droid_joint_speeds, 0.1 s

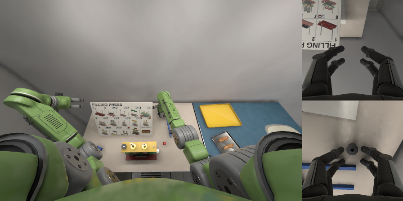R joints -13 0 51 32 31 -100 35, 521 -94 857, 0 0 -100, 99 16 0, 41, tips 18 -28 146, 18 28 147, -18 28 146, -18 -28 147. L joints 48 -20 72 80 149 140 -1, 440 460 1152, 50 0 -87, 0 100 0, 41, tips 18 29 147, 18 -29 147, -18 -29 146, -18 29 146. Torso joints 842. Base. Camera 105 1 1677, 56 0 -83, -1 -100 0

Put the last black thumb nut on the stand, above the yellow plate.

[0.00, 0.01, -0.01, -0.01, 0.00, 0.00, 0.00, 0.71, 0.000, 0.031, 0.000, 0.000, -0.041, 0.001, 0.000, -0.036, 0.001, 0.000, 0.035, 0.000, -0.01, 0.01, 0.00, -0.01, 0.00, 0.00, 0.01, 0.67, 0.000, 0.000, 0.000, 0.000, 0.000, 0.000, 0.000, 0.000, 0.000, 0.000, 0.000, 0.000, 0.000, 0.000, 0.000, 0.00]
